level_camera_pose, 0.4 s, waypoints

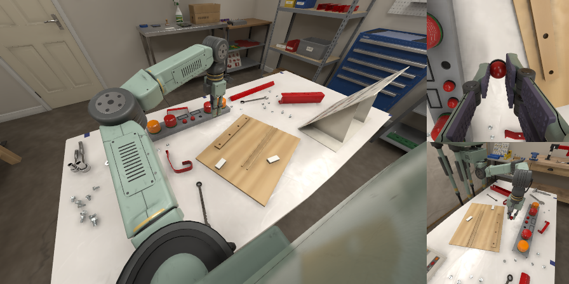R 7 390 550, 0 100 -1, 53 -1 -85, 20. Base. Head -29 48. Camera 506, 0 74 67, 100 0 0
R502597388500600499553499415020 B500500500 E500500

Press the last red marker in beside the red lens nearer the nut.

R485599403500600500553500415000
